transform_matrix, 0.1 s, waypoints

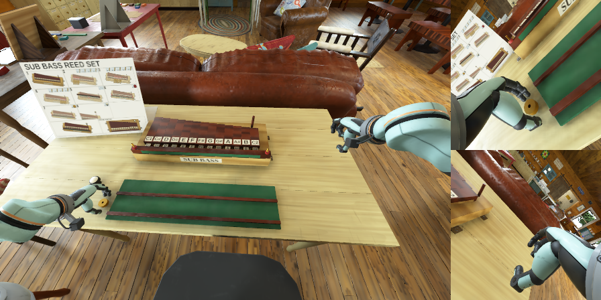R 491 -309 961, 10 0 -99, 99 0 10, 29, tips 13 11 91, 13 67 91, 5 37 62. L 312 426 814, 0 0 -100, -100 -8 0, 43, tips 13 -11 105, 20 -68 105, 6 -67 105. Base. Camera 156 5 1330, 61 4 -79, 6 -100 -1
right matrix: 0.001 0.995 0.101 0.491 1.000 -0.001 -0.001 -0.309 -0.001 0.101 -0.995 0.961; gripper: 0.029; thumb: 0.013 0.011 0.091; index: 0.013 0.067 0.091; middle: 0.005 0.037 0.062
left matrix: 0.078 -0.997 -0.003 0.312 -0.997 -0.078 -0.001 0.426 0.001 0.003 -1.000 0.814; gripper: 0.043; thumb: 0.013 -0.011 0.105; index: 0.020 -0.068 0.105; middle: 0.006 -0.067 0.105
base: 0.000 0.000 0.000

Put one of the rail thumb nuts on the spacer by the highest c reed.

right matrix: 0.003 0.995 0.099 0.491 1.000 -0.003 -0.004 -0.310 -0.003 0.099 -0.995 0.961; gripper: 0.028
left matrix: 0.078 -0.997 -0.002 0.312 -0.997 -0.078 0.000 0.426 0.000 0.002 -1.000 0.814; gripper: 0.032; thumb: 0.013 -0.016 0.105; index: 0.020 -0.061 0.105; middle: 0.006 -0.061 0.105
